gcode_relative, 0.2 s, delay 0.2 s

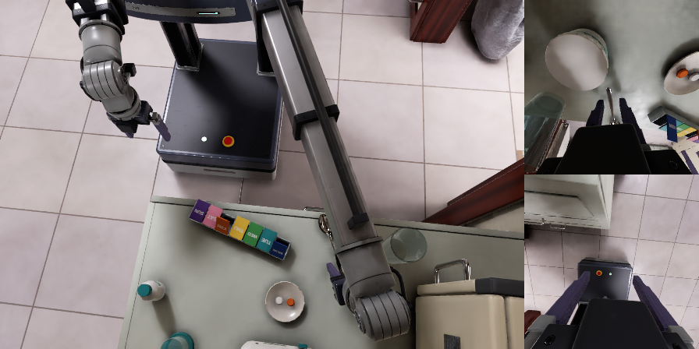R 442 -37 8, 0 0 -100, 0 -100 0, 80. L 702 431 25, -35 -13 -93, 36 -93 0, 28. Camera 783 317 831, -31 -8 -95, -11 99 -5

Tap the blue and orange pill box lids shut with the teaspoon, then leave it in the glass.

T2 G91 G1 X-4.9 Y-0.2 Z-4.8 A1.0 B-2.7 C1.2 S28.1
